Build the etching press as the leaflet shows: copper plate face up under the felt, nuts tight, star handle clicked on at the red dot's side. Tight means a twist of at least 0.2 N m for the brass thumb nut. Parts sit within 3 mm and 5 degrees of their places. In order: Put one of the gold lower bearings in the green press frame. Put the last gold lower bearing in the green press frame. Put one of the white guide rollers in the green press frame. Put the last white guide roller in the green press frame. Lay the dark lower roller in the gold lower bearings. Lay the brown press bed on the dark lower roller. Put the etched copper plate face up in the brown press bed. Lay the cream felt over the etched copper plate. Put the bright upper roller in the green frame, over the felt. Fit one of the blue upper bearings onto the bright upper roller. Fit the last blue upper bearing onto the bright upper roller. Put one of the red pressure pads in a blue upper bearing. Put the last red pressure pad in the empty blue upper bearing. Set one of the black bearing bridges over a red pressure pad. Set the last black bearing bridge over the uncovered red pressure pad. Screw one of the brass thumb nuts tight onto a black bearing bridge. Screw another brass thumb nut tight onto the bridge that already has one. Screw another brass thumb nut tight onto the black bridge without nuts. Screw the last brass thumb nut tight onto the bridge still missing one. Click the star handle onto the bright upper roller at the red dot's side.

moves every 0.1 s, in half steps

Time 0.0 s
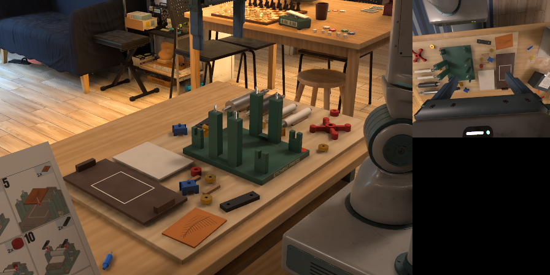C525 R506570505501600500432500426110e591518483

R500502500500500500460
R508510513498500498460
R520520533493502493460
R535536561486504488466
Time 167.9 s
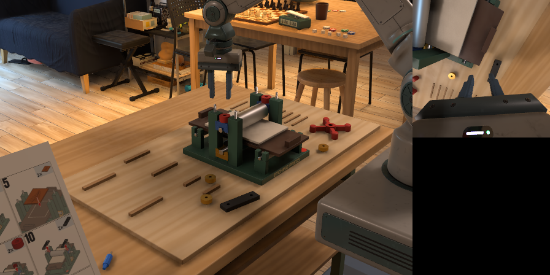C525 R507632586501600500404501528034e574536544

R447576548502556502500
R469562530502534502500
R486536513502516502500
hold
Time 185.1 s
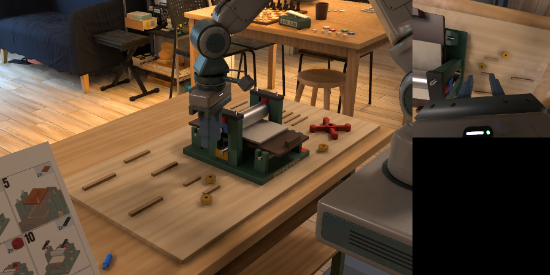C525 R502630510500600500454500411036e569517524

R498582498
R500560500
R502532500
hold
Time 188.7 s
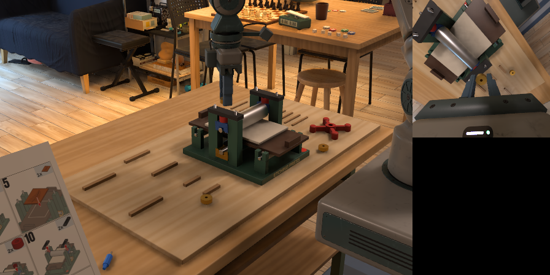C525 R512610528500600500524500403025e592515531

R546482581500408500500e569534547
R547482583500406500500e566538543
R545482584500406500500e564542542
R545486584500406500500e559546539
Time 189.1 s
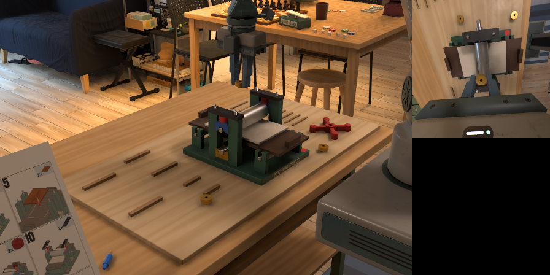C525 R521606545500600499578499437025e606524541

R545492584502408500500e555548537
R544508580502412500500e549552536
R541524572500420500500e540554534
R527540550500444500500e525546526
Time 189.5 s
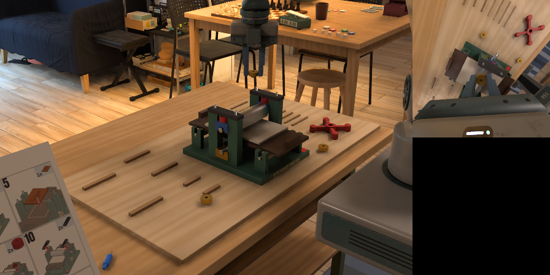C525 R529606561501600499600499493025e616535549

R514546524500470500500
R503532506
R500514500
hold
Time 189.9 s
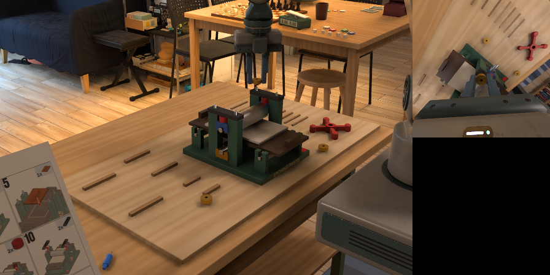C525 R531612564501600499600499506025e617539551

hold
R500504500
R500506500498502498500
R498508500
R498510500
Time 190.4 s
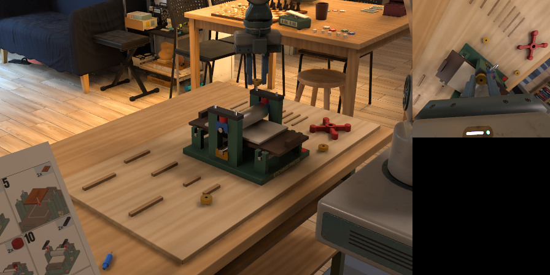C525 R531613564501600498600499505025e616540552

R500510500
R500508500
R500508500
R500508500
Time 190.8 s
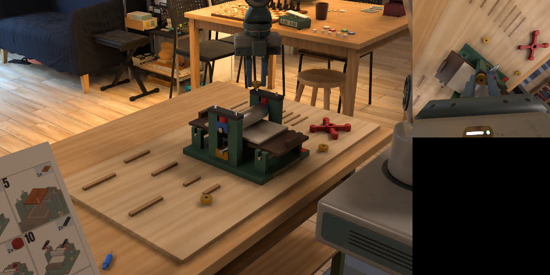C525 R531614564501600498600499505025e616540552

R500508500
R500508500
hold
hold
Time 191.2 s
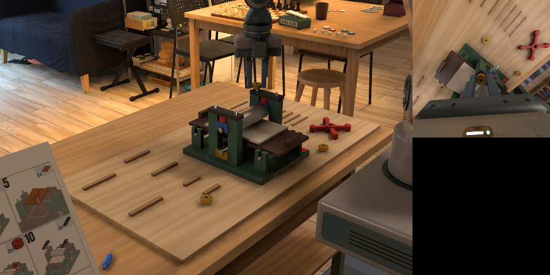C525 R531615564501600498600499505025e616540552

R498506500500544500500
R498506500500588500500e493466481
R498506500502614500500
R498506500502616500500e487456472
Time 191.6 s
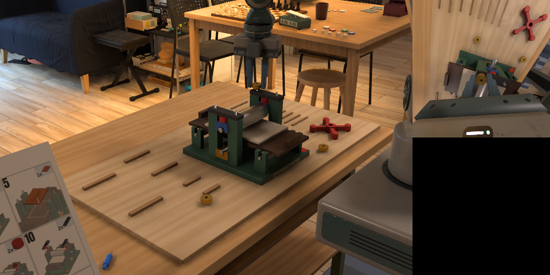C525 R531615564500600498591499459025e615535549

R498506500502618500500
R496506501500618500500
R496506503500618500500e478454465
R496506503502616500500
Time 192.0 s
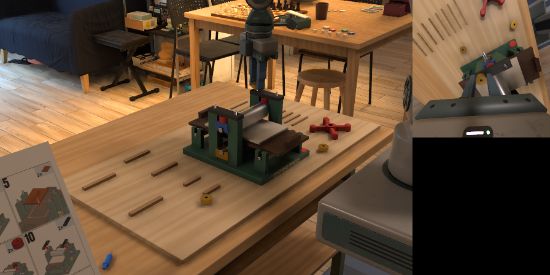C525 R531615564500600499533499406025e611527543

R496506503502616500500e474458464
R494506503502618500500
R494506503502618500500
R494506503502616500500e467464463
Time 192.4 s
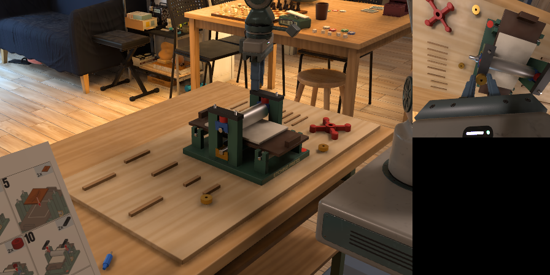C525 R531615564500600500455500411025e605519536

R495506505502616500500
R495506505502618500500
R495506505502618500500e468472465
R495506505502616500500
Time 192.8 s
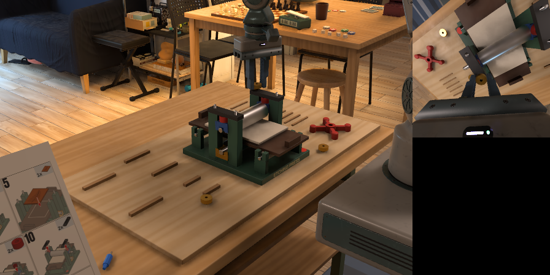C525 R531615563501600500404501471025e598513530

R497506505502616500500
R497506505502618500500e470480469
R497506505502618500500
R497506505502616500500
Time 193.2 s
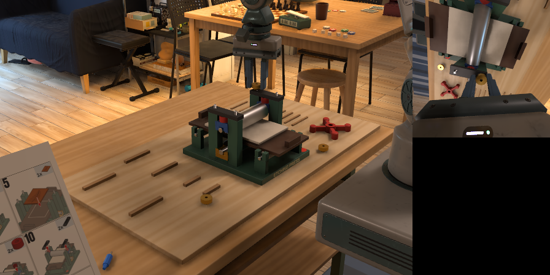C525 R531615563502600500408502540025e592510524

R497506505502616500500e473488474
R496506503502618498500
R496506503502618500500
R498506502502616500500e478490477
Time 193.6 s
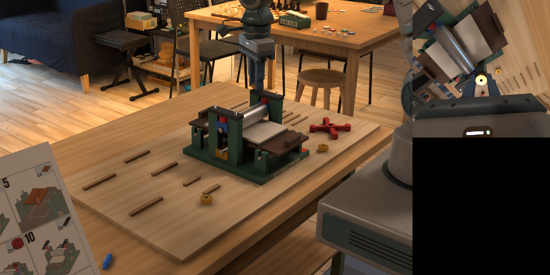C525 R531615564503600499475501597025e586508520

R498506502502616500500
R498506502502610500500
R498506502502574500500
hold
